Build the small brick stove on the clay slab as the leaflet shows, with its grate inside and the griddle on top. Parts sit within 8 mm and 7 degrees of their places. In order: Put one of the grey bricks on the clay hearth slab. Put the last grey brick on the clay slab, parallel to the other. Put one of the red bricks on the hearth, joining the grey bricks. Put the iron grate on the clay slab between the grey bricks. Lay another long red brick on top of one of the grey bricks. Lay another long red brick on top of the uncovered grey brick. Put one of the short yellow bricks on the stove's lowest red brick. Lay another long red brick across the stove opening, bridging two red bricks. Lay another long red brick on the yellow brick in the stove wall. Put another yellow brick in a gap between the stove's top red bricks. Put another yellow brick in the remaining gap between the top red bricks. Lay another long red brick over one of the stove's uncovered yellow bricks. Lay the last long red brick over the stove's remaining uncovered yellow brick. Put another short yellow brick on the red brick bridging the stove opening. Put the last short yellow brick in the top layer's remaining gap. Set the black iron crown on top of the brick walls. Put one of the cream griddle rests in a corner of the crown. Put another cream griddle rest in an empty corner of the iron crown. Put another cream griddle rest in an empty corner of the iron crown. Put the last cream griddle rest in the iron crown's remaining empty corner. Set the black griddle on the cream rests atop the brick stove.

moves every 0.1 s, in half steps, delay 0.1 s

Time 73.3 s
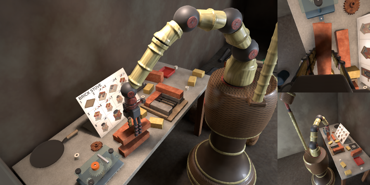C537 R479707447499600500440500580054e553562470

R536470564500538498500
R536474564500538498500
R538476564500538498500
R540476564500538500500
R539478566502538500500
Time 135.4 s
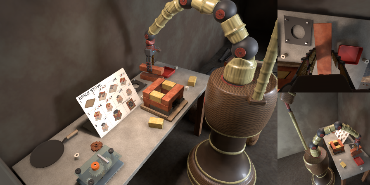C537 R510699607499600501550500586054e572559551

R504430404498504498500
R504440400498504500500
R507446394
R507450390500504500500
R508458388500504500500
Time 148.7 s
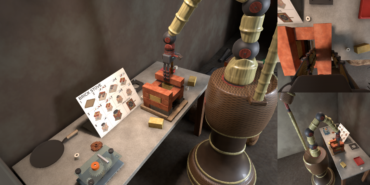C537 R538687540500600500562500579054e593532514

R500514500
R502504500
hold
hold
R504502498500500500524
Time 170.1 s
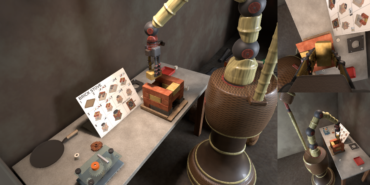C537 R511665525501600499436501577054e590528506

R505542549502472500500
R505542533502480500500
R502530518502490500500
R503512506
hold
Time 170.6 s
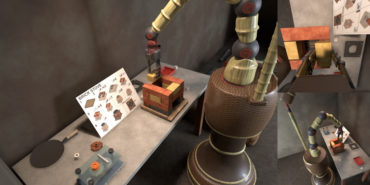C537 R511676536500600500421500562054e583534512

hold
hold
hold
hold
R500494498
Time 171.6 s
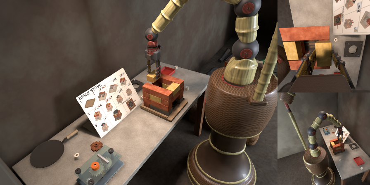C537 R511676536500600500421500562054e583534512

R502526502
R502540502
R502542500
R502536500
R504524498
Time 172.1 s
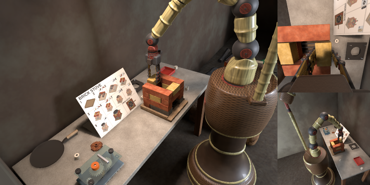C537 R511686536499600498421500562054e579538514

R504516498
R502506500
hold
R502498500
R502498500498498502500
hold
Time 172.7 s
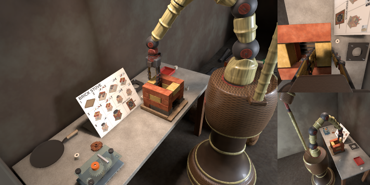C537 R511690536499600499421500562054e576540515

hold
R502500500500500502528
hold
hold
hold
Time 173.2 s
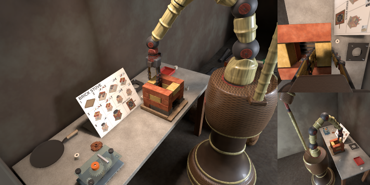C537 R511690536499600499421500561054e576540515

hold
hold
hold
hold
R502494500
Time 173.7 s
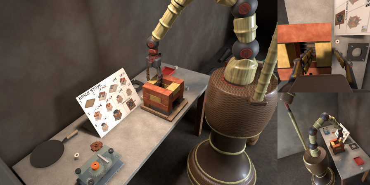C537 R511690536498600498421499561082e576540515

R502472500
R498446504500502500500
R482430520500512500500
R464432536500524498500
R449450549500532498500
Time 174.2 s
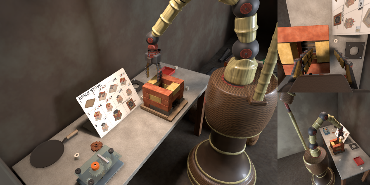C537 R510681538498600499423499564082e580536514

R444468553500536498500
R444482555500536500500
R444486555500536500500
R446494553502536500500
R444500553502538500500
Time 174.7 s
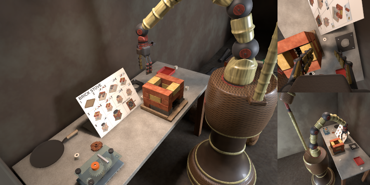C537 R495673551499600499447501585082e573540520

R444510555502538500500
R442518554502536500500
R444532553502536500500
R447544549502534500500
R460562538500526502500
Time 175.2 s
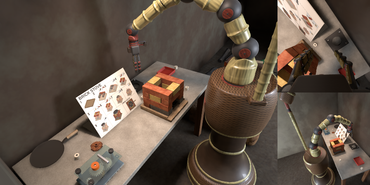C537 R478679567501600500481500598082e559556530

R473574525500518502500
R491578511
R498570502
R502560496
R502548496
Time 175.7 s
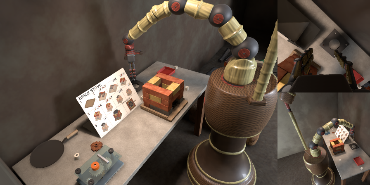C537 R473698572501600499492501600082e551570535

R502526496502500502500
hold
hold
hold
hold
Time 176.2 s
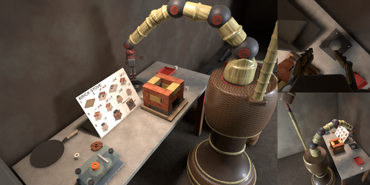C537 R473703572500600500492500600082e550571535

hold
R504526500
R506554501
R508576501
R504574500
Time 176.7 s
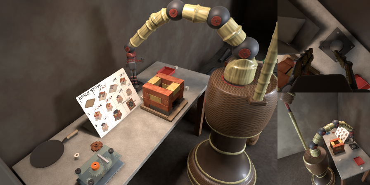C537 R473713572500600500492500600082e548578537

R504570498
R502560498
R502544498
R504530498
R502518498
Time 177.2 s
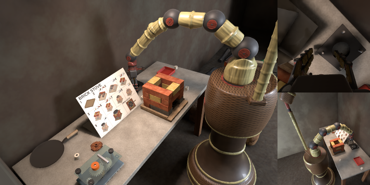C537 R474728572500600500492500600082e545587538

R502514498
R502508498
hold
hold
hold
hold
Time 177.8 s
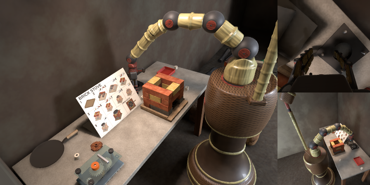C537 R474731572500600500492500600082e544590539

hold
hold
R502496496
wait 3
R500496500500500500460
R500496500500500500460
R502496498500500500460
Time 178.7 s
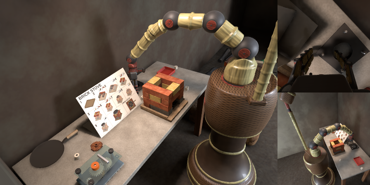C537 R473730572500600500492500600082e544590538

hold
R502496498500500500461
hold
hold
hold
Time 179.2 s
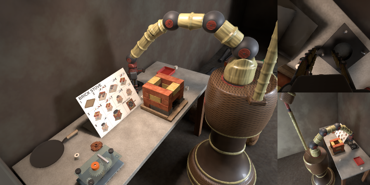C537 R474731572500600500492500600056e544590538

hold
hold
hold
hold
R500492500
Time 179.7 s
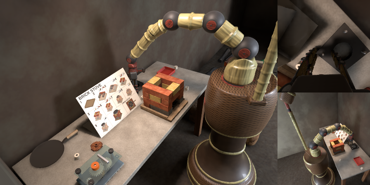C537 R474731572500600500492500600055e544590538

R500484500
R500474500
R502462500
R502448498
R502436496508500501500
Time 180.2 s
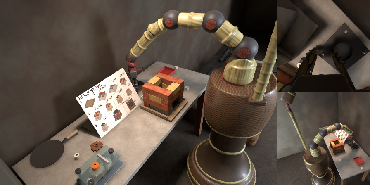C537 R474728572500600497492503600055e545588539

R503430494
R507426491
R511424487
R514416483
R521408476
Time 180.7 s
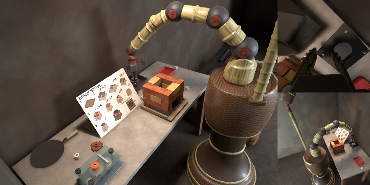C537 R475712570500600499493501600055e549575536

R527404469504498500500
R535404457
R542406448502498498500
R548412441
R553420435
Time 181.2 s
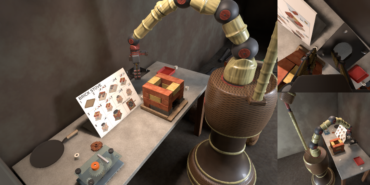C537 R484687560500600499492501600055e563552526

R560430430504498498500
R564438426
R566448422
R567456420502498500500
R569466419502496500500
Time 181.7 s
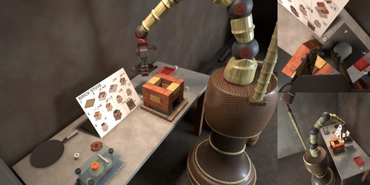C537 R498674543500600500491500600055e576538516

R569474419
R567482420
R564488426
R557496434502498498500
R552502441
